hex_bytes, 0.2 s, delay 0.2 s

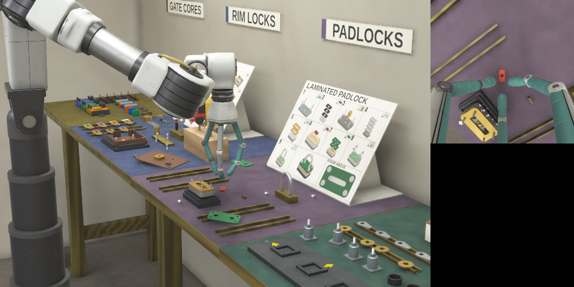R 15 575 1795, 0 100 0, 79 0 -62, 24, tips 0 -19 200, 16 9 199, -16 9 199. Base. Camera 628, 0 26 96, 100 1 0

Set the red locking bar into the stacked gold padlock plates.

800800800800800800DC3800800800800800800800800800800800800
